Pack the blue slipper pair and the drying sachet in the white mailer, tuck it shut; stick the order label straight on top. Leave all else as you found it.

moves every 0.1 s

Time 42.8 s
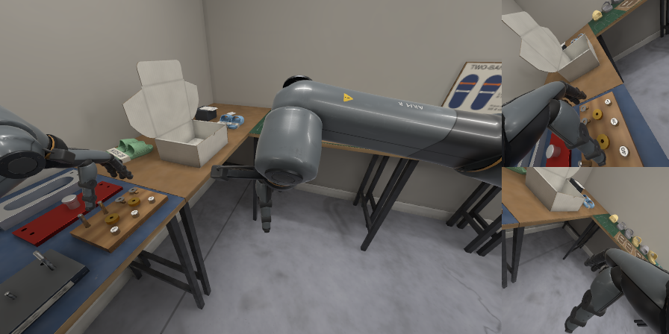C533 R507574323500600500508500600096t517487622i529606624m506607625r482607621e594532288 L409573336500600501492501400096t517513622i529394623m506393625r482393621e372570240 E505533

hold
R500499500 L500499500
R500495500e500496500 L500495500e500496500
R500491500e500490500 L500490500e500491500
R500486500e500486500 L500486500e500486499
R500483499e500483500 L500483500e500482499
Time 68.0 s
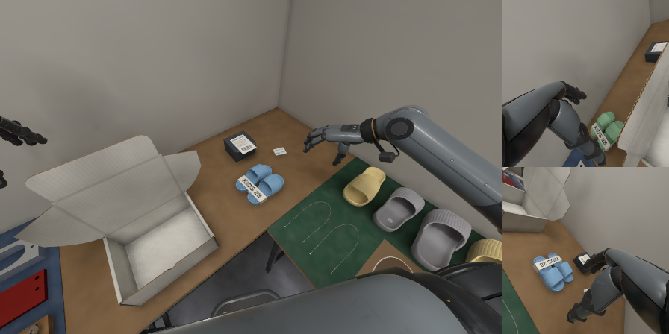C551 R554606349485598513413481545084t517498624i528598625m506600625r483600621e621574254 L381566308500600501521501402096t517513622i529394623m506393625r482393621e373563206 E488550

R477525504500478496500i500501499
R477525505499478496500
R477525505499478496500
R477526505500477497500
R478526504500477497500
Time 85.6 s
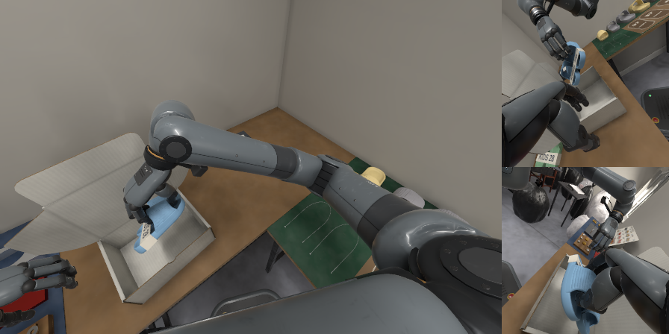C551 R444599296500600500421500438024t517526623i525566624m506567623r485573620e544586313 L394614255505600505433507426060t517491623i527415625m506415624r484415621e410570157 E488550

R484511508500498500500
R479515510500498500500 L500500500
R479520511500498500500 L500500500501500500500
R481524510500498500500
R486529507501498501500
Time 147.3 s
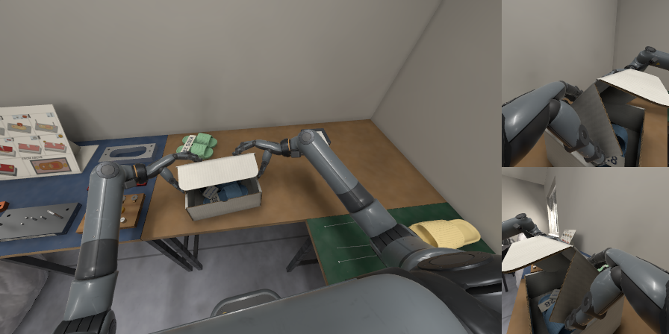C551 R496625356436570468430464561096t518490622i529606623m506608625r482607621e583610279 L444624343572569501467536413096t517512622i529395623m506392624r482393621e418619237 E488550

R518517504505500501500 L482517495505500502500i499509503
R514518504506500501500t499498500i500498500 L485518497505500502500t500501500i499509503
R509516503505500501500t499496500 L490517498505500502500i499510503m500502500
R505512502504500500500i500501500 L494514499504500502500i499508502m500501500
R502507501503500500500i500502500 L497509500502500501500
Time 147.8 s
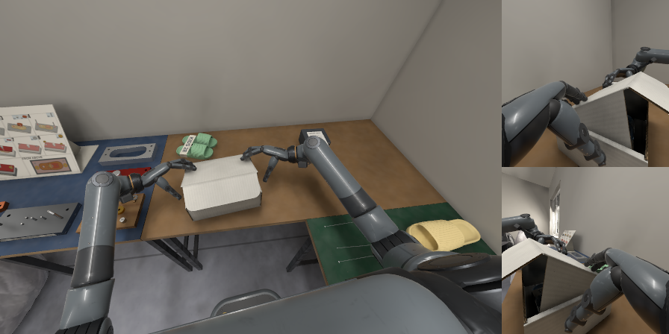C551 R501632358435571474431457558096t517487622i529606624m506607625r482608621e583611275 L438632342570571508465544417096t517513622i528401625m506393624r482392621e418620234 E488550

R500503501r500499500 Li500504501r500501500
hold
Lr500502500
Rr500498500 Li500503500
R500494499499501499500 L499500502497500500500r500502501
R502486497499502497500 L498498504495500501500r500502501
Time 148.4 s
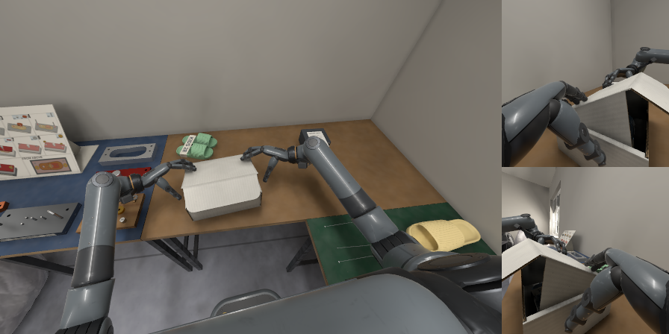C551 R501632358435571475431457558096t517488622i529606624m506607625r482606621e583611275 L438632342570571507465543417096t517513622i528401625m506393624r482392620e418620235 E488550

R503472495500503495500r500500501 L497495507492500501500i500505501
R504459492500504493500r500501500 L497491511488500501500r500502501
R504452491500506490500 L496488514485501501500i500498500
R503451491500508487500t500505502i500499501m500498500r500499500 L495488515484501501500i500495499
R499453491501510485500t500510502i499493501m500493500r501493500 L496488516485501501500i501492498r500499499
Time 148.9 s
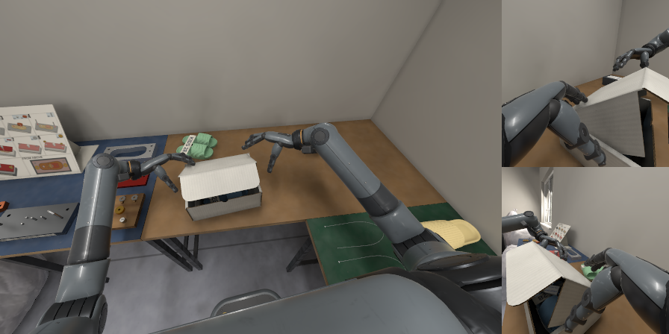C551 R504611354445581481431468565096t517488622i529605624m506607625r482607621e594605275 L436627347569571490464523410096t517513622i528402625m506393624r482394622e412615245 E488550

R495456492501511483500t500514501i499489501m500488500r501488500 L496488516485501501500i501492498
R487465491500512481500i499487501m500488500r501488500 L496492516487500501500
R478473491500512481500i499488500m500488500r501488500 L495498516490500501500
R468484489500512482500t500504500i500496500m500495500r500495500 L496507518493500501500
R459493487500511483500t499500499i500497500m500495500r500495500 L496513520
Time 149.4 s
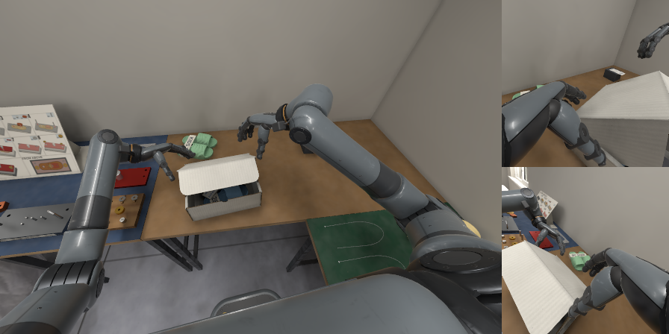C551 R496595349473596491439490579068t518504625i527588625m506590625r484590621e592593291 L434625356568568474463502407096t517513622i529394623m506393624r482393621e409606260 E488550

R455499486500509486500t499501498i500498500m500496500r500496500 L498518518499500500500
R456502487500508488500t500498500i500498500m500498500 L499519516
R457503487500507490500t500504500i500496500m500498500 L501520511
R459503487501506491500t500502500i500499500 L503520506
R461503487501505492500 L505519502
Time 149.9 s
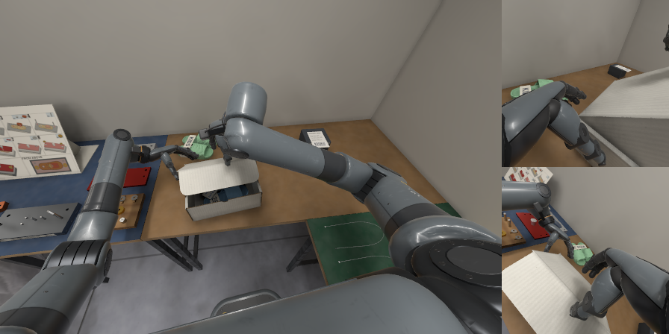C551 R473596342494600494451503587063t517506624i527585625m506586625r484586621e569588309 L434635363569568473463501407096t517513622i529394623m506393624r482393621e412602267 E488550

R463503488500504493500t500499500 L505518499
R472502491500503495500t500503500i500498500m500498500 L504514498
R481502494500502496500t500502500i500501500m500500499 L503509499
R491501496i500499500m500499500 L503504499
Ri500501500m500501500
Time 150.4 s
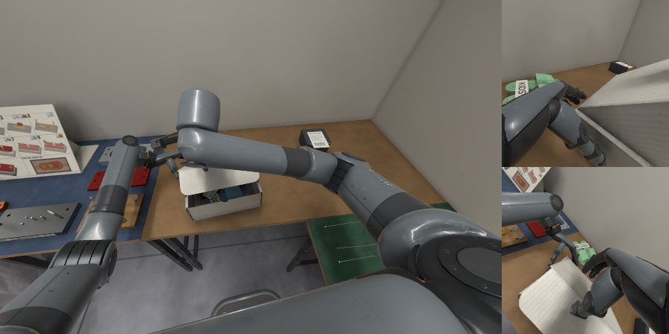C551 R461597338504600494457507590061t517508624i527585625m506585624r484586621e554585314 L436642363569568474463502407096t517513622i529394623m506393624r482393621e414603267 E488550

L501500500
hold
hold
R500503499501500501500 L500500499
R501506496503500501500 L500500497
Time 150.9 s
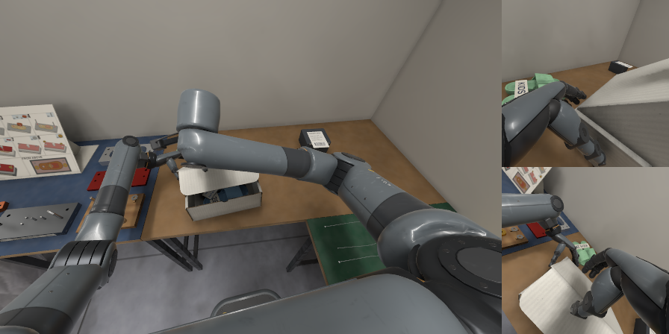C551 R460598337503600494456506590061t517508624i527585625m506586625r484586621e554585313 L436642363568568474463502407096t517513622i529394623m506393624r482393621e414603267 E488550

R502512492505500502500 L501501494
R503517490506500503500 L502502492
R503521490506500504500 L502503493
R502522493506500503500 L501502495
R500521499504500502500
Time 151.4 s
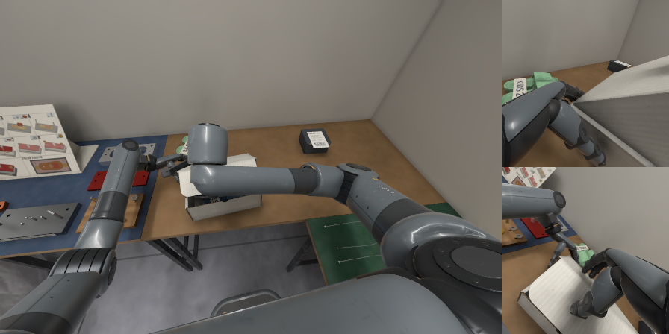C551 R461607334498600505456494590061t517508624i527585625m506586625r484586621e560591309 L436643360568568474463502407096t517513622i529393623m506393624r482393621e414606264 E488550

R499520505502500501500 L500501498
R498520508502500501500
R498519509504500502500 Li500503501
R499519509506500503500m500499500r500497500
R499519507508500504500t500507500i500497500m500498500r501494500 L501500500i500504502
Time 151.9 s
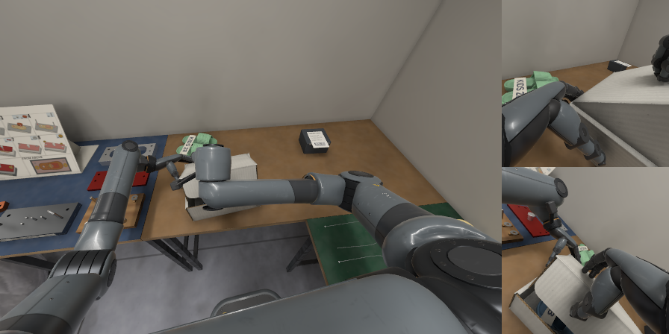C551 R460617337494599511457487589065t517504624i527585625m506586625r484585621e563594307 L436643359569568474463502407096t517513622i529391622m506393624r482393621e414606264 E488550

R500520503511501505500t500509500 Li499505502
R502521498513501506500t500510500i500497500r500497500e514509489
R503521495513500507500t500510500i500498500m500499500 Li499506502
R503520494512500506500t500507500m500499500r500499500
R502516496510500504500t500505500i500499500
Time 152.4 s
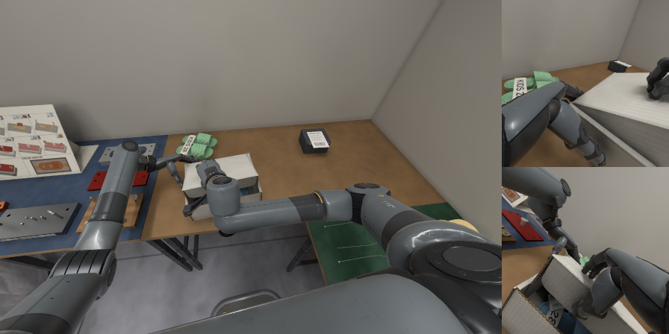C551 R461626337485594530459467585060t517507624i527583625m506584625r484580621e569599301 L436643359569568474463502407096t517513622i529392623m506393624r482393621e414606264 E488550

R501512497507500503500t500502500i500499500
Ri500500499 Li499506502
R501503501501500501500t500502500m500501500
Rt500502500
Li499506502
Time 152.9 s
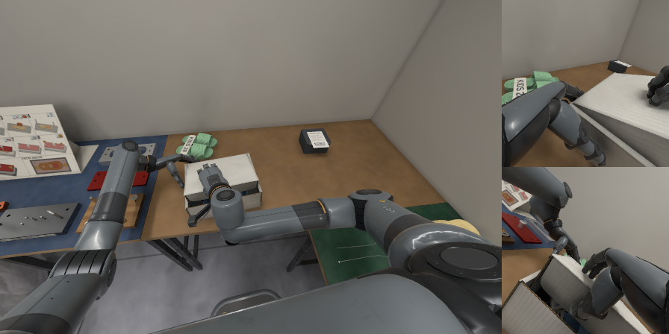C551 R461629335481591538460458582062t517505623i527585624m506584625r484580621e571601298 L436643359569568474463502407096t517513622i529393623m506393624r482393621e414606264 E488550

Ri500500501 Li499507502
hold
R500501501499500499500t500502500
R501501500497500498500t500501500i500499499
R501501497493500497500t500499500i500500499m500501500r500501500 Li499507502
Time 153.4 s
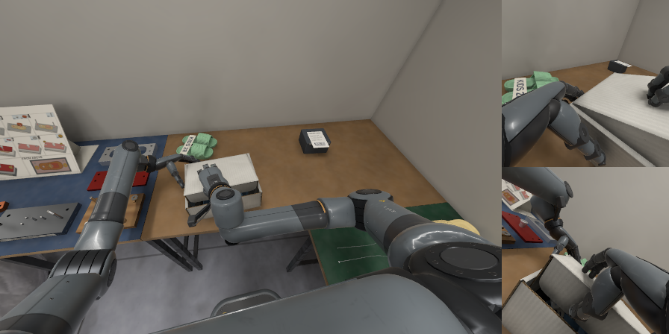C551 R461629335482591536460460582066t517503623i527586625m506586625r484580621e571601298 L436643359569568474463502407096t517513622i529393623m506393624r482393621e414606264 E488550

R502502494488500494500i500501499m500501500r500502500 Li499508502
R503503493485500492500t499499500i500501500m500501500r500503500 Li499508502
R503504493482500491500i500502500m500501500r500503500e491495508 Li499509502
R503506494481500491500t499495500i501508500m500505500r499511500e489495508 Li499510503
R501507496483500492500t500491500i501512501m500511500r499515500e488496507 Li499509502
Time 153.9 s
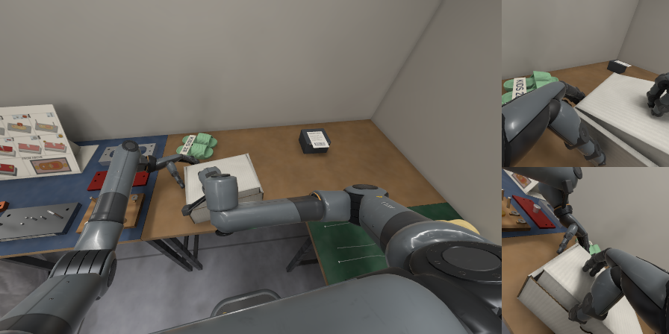C551 R463631331495599510457489589075t517499623i528591624m506592624r484585621e567599301 L436643359569568474463502407096t517513622i528403625m506393624r482393621e414606264 E488550

R500508497486500493500i501507501m500512500r499513500 Li499506502
R500507498490500495500t500497500i500504500m500510499r499508500 Li500503501
R500507499494500497500m500506500 Li500501500
R500505500t500502500i500501500 Li500500499
R500503501 Li500499499
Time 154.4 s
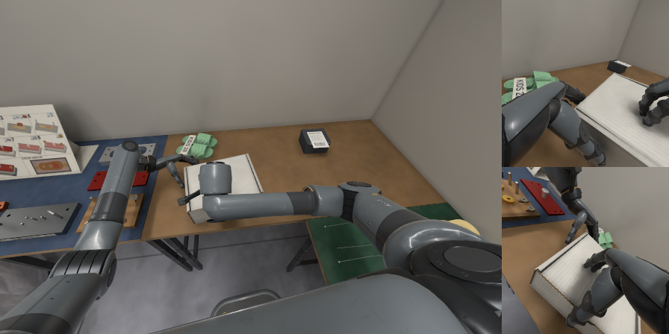C551 R464635329503600494457506590092t517493623i528600624m506603624r483599621e563599303 L436643359569568474463502407096t517513622i528404626m506393624r482393621e414606264 E488550

Rm500501500
Li500501501
Rm500500501 Li500502501
Rm500500501
R501498501m500499501 L500499500i500500499
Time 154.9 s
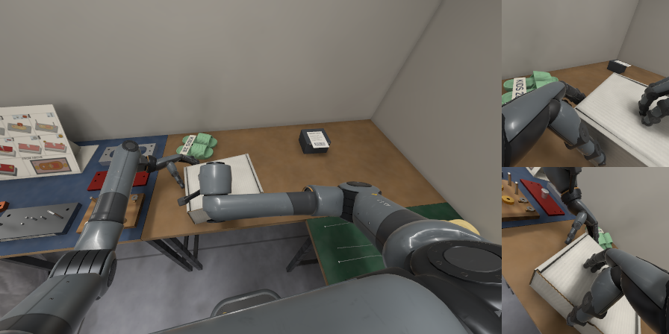C551 R463635329503600495457506590091t517494623i528600625m506603624r483599621e563599303 L436643359568568474463502407096t517513622i528403626m506393624r482393621e414606264 E488550

R502491502 L499497500i500499499
R506484508499500500500m500498500 L497494499500499500500
R515479516498501501500m500498500 L495490499i500496500
R525481527497502503500t500507501i500495500m500496500r500496500 L494487498500498500500i501495499
R534488538496502504500t500513501i499489500m500491500r501490500e531488499 L493485498500498500500i501494498
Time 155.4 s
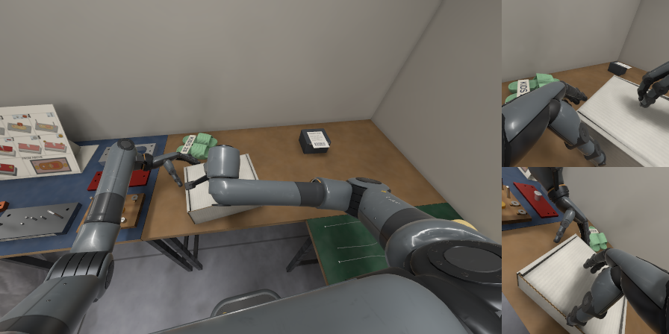C551 R470627336501600492458508590087t517495623i528598625m506600625r483599621e569596304 L435639359569568475465502406096t517513622i529398625m506393624r482393621e413606262 E488550

R540495544496503504500t500513500i499488500m500489500r501489500e533487497 L493487498500498501500
R542497547496503504500t500510500i499489500m500489500r501489500e531487495 L495487499501499501500
R542497546495503504500t500510500i499488500m500488500r501489500 L497488499502501502500t500495501i500503499m500505500r501506500
R542497547495503505500t500511500i499489500m500488500r501489500 L499491498504503504500t500490502i499509500m500511500r501512500
R542498547496503505500t500510500i499488500m500488500r501488500 L501493498506505506500t500489501i499511499m500512500r501513500
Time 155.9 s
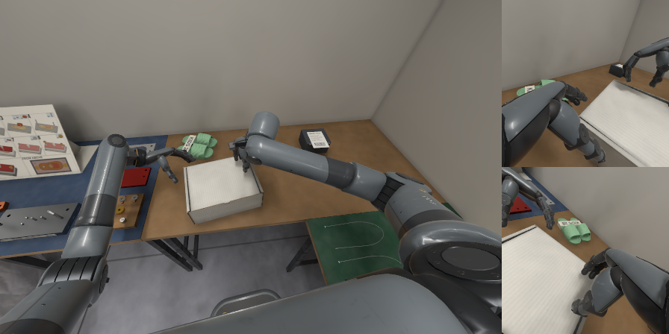C551 R491625361492598483461513591050t517514624i526579625m506582625r484580621e584589302 L432633358566572477464503407090t517508623i528403625m506398624r483400621e410606260 E488550

R542498547496503504500t500509500i499493500m500488500r501489500 L503494498506506506500t500487500i499510499m500512500r501513500
R542498546496503504500t500508500i499494500m500494500r501494500 L504494498506507507500t500488500i499511500m500512500r501513500
R542497546496503504500t500503500i500496500m500494500r500496500 L504495498507507507500t500488500i499513500m500512500r501513500
R541497543499502504500t500503500 L503495498507506507500t500486500i499513500m500512500r501512500
R541497537503500503500t500503499i500497499m500497499 L503495498506506507500t500488500i499512500m500512500r501512500
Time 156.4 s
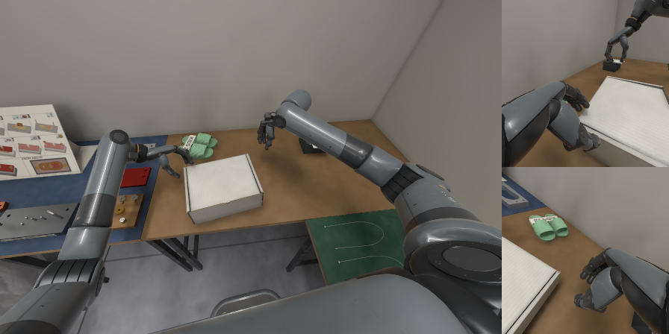C551 R513623385483596477464516592029t517523624i526569625m506569625r485569621e587583303 L433630357553582480453509412052t517489624i526423625m506418625r484420621e409606259 E488550

R541497529509497501500t500502500i500499500m500499500 L504494497506507507500t500490500i499511500m500512500r501512500
R539496520516494499500 L504494497507507507500t500491500i500505500m500512500r500505500
R539497514521492498500i500501500 L504494497507506507500t500491500i500504500m500505500r500505500
R539498511523490497500e528497477 L504494497507506507500t500497500m500504500
R539498511523490497500 L504494497507507507500t500497500
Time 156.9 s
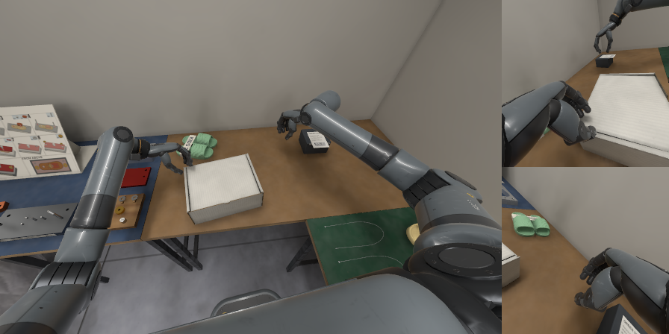C551 R535621398485599504453489588027t517525624i525568624m506568625r485569621e598581296 L435627356539591485441512420026t517475624i525433625m506432625r486432621e408606258 E488550

R539499511523491498500 L504495498506507507500t500498499i500502499
R538500511523490499500 L504495498506506507500t500499500i500501500
R538500511522490498500 L503495498507506507500t500498500i500501500m500501500
R538501510522492498500 L503495497507506507500t500494499i500503499m500502499
R536503507521495500500 L504494497506507507500t499500500i500499500m500499500
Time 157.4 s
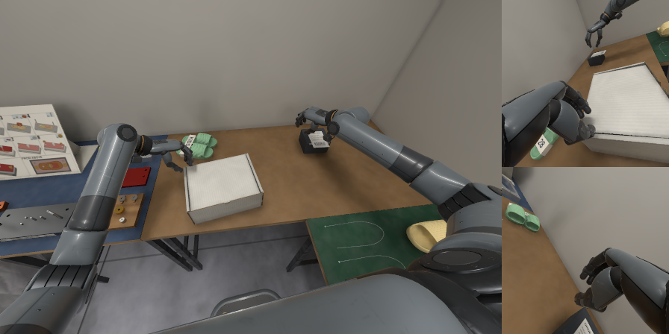C551 R556620405485589542439458567027t517525624i525569624m506568625r485569621e607579286 L437625355525597493431513429020t517472623i525435624m506434624r486433621e406606257 E488550

R532509501519500503500 L504495497506507507500t500501500m500499500
R527515494517506506500 L503495498507506507500
R522522486515512510500e505518472 L503495497507506507500
R519525482513515512500e505513473 L504495496507507507500
R517526480512516513500e500518475 L504495497506507507500
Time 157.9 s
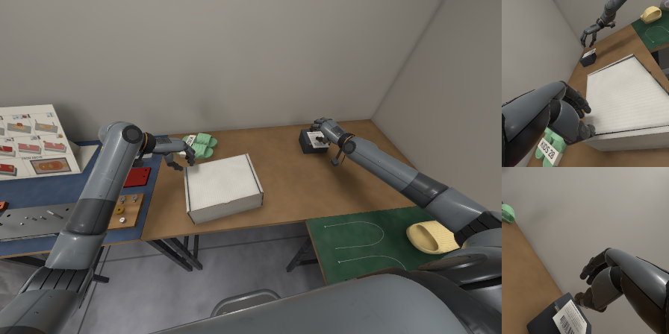C551 R569627403483572567452434558027t517525624i525569624m506568625r485569621e611585273 L438623354513599502422511439023t517473623i525434624m506433624r486433621e405605256 E488550

R516527480512517514500e494527475 L504496497506506507500
R516526481512517514500 L503496497506506507500
R515525482511516513500 L502496497506506507500
R512521484510513511500e482528484 L502496498506505506500
R508516488508510508500 L502498498504504504500
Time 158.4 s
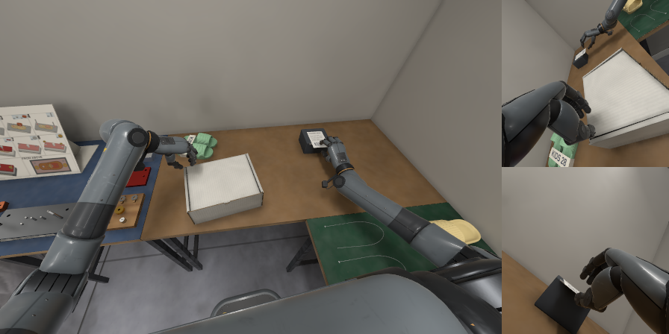C551 R580641393492551586490414550027t517525624i525569624m506568625r485569621e606599261 L439620352499599514414506450023t517473623i525434624m506433624r486433621e403605255 E488550

R504509493505506505500 L502498499502502502500
L501499500501501501500
hold
hold
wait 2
R500501503
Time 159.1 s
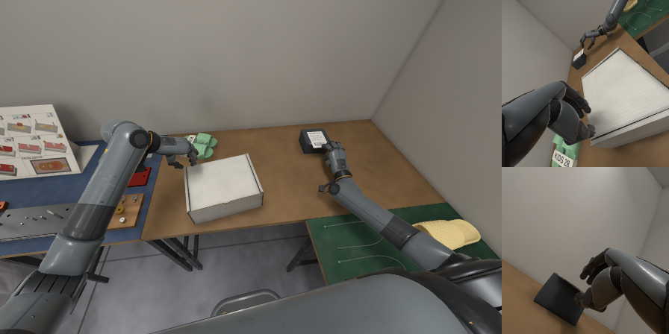C551 R581643391494547588497412547027t517525624i525569624m506568625r485569621e603602260 L440620352497599516412505452023t517473623i525434624m506433624r486433621e403605254 E488550

R500502507
R500503512
R499503516
R499504517
R500505516
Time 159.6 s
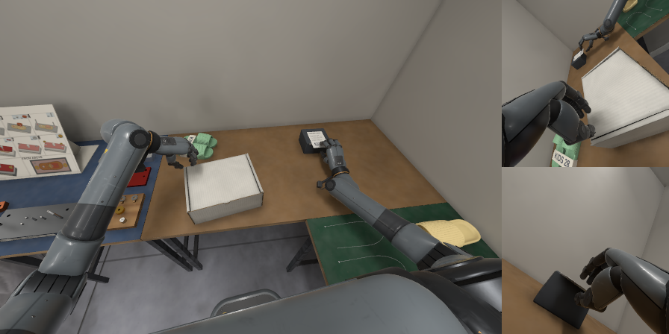C551 R581645398494547588497412546027t517525624i525569624m506568625r485569621e600603266 L440620352497599516412505452023t517473623i525434624m506433624r486433621e403605254 E488550

R500503513
R500502508
R500501504
hold
hold
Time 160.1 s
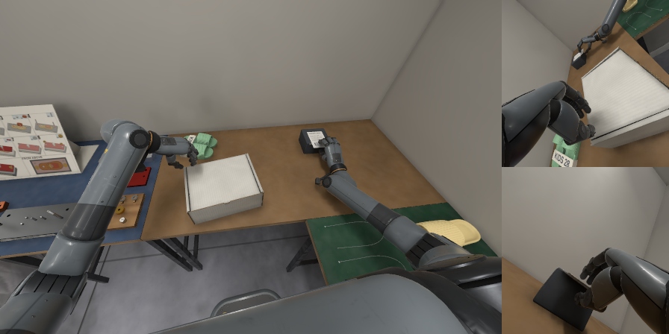C551 R581646402494547588497412546027t517525624i525569624m506568625r485569621e597604271 L440620352498599516412505452023t517473623i525434624m506433624r486433621e403605254 E488550

Rt500504500i500498501m500496500r500496500
Rt500506500i500496501m500494500r501494500
Rt500506500i500495500m500494500r501494500
Rt500506499i499493499m500494499r501494499
Rt500505500i499493500m500494500r501494499
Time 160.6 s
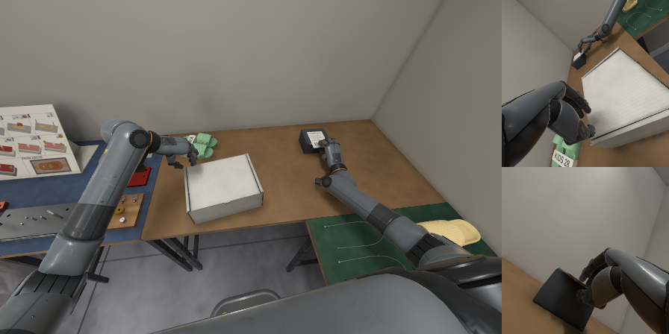C551 R581646402494547588497412546013t517533624i525562625m506561625r486561621e597604271 L440620352498599516412505452023t517473623i525434624m506433624r486433621e403605254 E488550

Rt500505500m500499500r501494500
Ri500499500
Rt500505500i500501499m500501499r500495500
R500501500t500505500r500500499
Rt500505500r500500499
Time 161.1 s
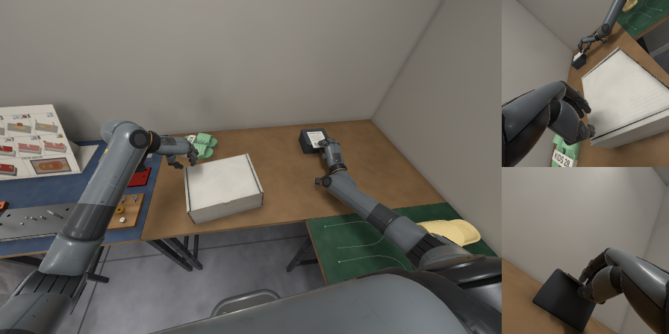C551 R581646402494547588497411546005t517539624i525561625m506561625r486557621e598604271 L440620352498599516412506452023t517473623i525434624m506433624r486433621e403605254 E488550

Rt500503499i500497500m500498500r500498499
Rt500505498i500494499m500497500r500499500
Rt500505498m500496499
Rr500499499
Rt501505498i500495498r500498499
Rt501506498i500494498m500497499
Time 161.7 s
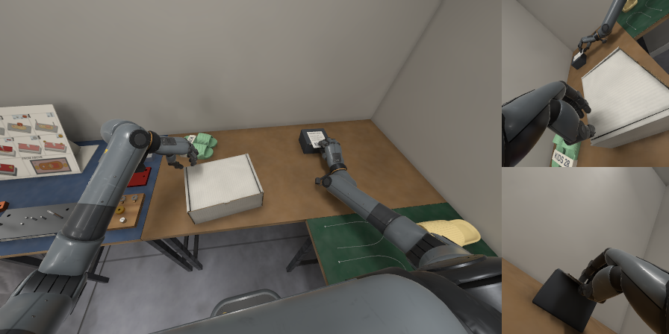C551 R581646402494546588497411546000t517542623i525559625m506560625r487557621e598604271 L440620352498599516412506452023t517473623i525434624m506433624r486433621e403605254 E488550

Rt501506498r500499500
R500500499t501507497i499493498
R500496499t501508497m500496499
R500490499t501509497i499492498r500498499
R500481499i499492497m500496498
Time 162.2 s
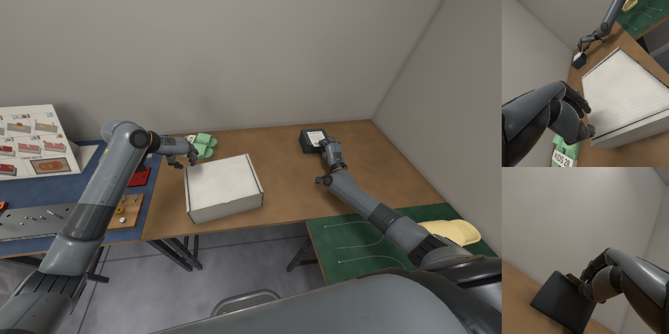C551 R581644402494547588497412546000t517544622i524558624m506558625r487557621e598603269 L440620352498599516412505452023t517473623i525434624m506433624r486433621e403605254 E488550

R500472498t501510496i499492497m500496498e512493490
R497465496t502511496i499492497m500495498
R493463494500499500500t502512495
R484464489500498500500i499492497e511493483
R474464483500498500500t502513494i499491496e514490484
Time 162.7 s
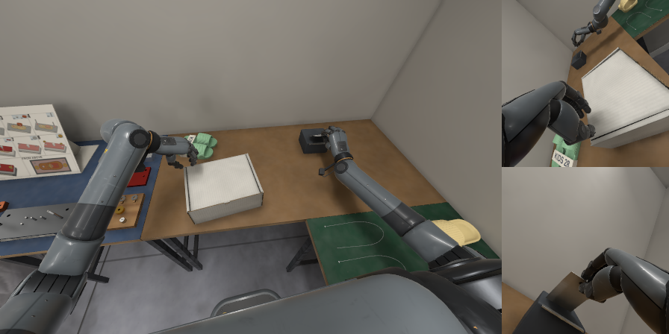C551 R577627399493547588496412547000t517545622i524556624m506558624r487555620e604600262 L440620352498599516412505452023t517473623i525434624m506433624r486433621e403605254 E488550

R464470478500497500500e513489487
R456477475500497500500t503515494i499490496m500494497r500499500e510490491
R451486475500497500500e504495495
R447494476500497500500t503517493i499489496m500493497e499502499
R446498477501497500500
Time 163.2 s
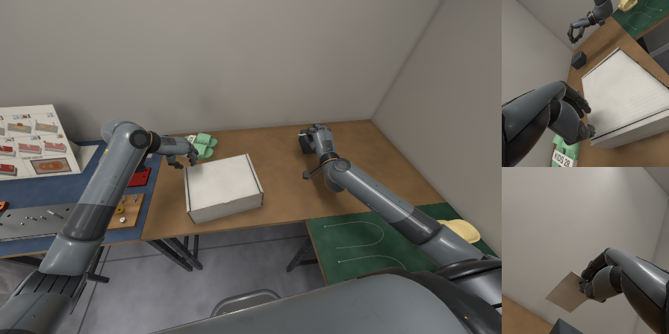C551 R553616386489547587494412547000t517546622i524557624m506558624r487555620e608597258 L440620352498599516412505452023t517473623i525434624m506433624r486433621e403605254 E488550

R446498478501496500500t503518491i499487495m500492496r500499500
R445498477500496500500
R446498476500497501500t504520490i499486494m500491496r500498500
R446498477500497501500
R446498477500496500500t504522490i499485494r500498499
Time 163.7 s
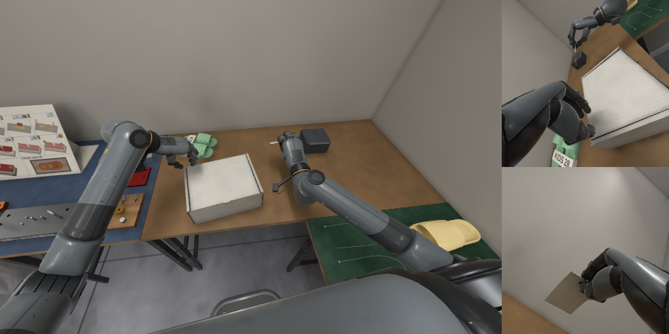C551 R524616374484547587492412546000t517546622i524556624m506558624r487553620e601604260 L440620352497599516412505452023t517473623i525434624m506433624r486433621e403605254 E488550

R446499476500496500500t504522489m500491496r500498499
R447499475500497500500t504523488i499484493m500490495
R448500474500497500500
R449500472500497500500
R449501471500497500500e469518497
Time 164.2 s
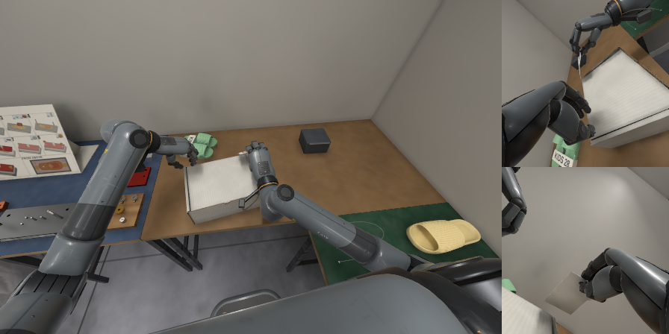C551 R495616359479547586489412546000t517546622i524556624m506558624r487551619e588614262 L440620352497599516412505452023t517473623i525434624m506433624r486433621e403605254 E488550

R450501471500497500500
R455504473500497501500 L504501501
R462507477500497501500 L509502503
R475513482 L518504506
R488518486500498500500 L527506509
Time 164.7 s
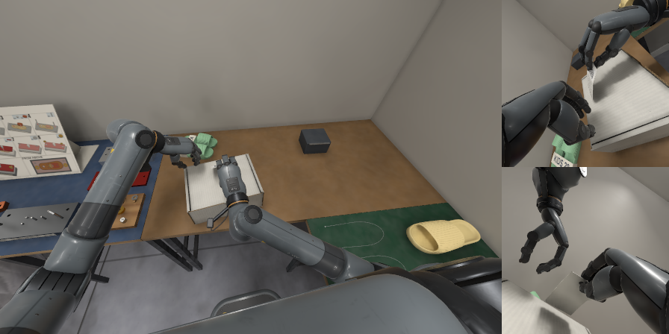C551 R473619346475547585487412545000t517546622i524556624m506558624r487551619e574621260 L444621354498599516412506452023t517473623i525434624m506433624r486433621e405605256 E488550

R497520488 L533507511
R502519488 L536507512
R504518489 L535508512
R503516491 L532507510
R502512494 L524506507
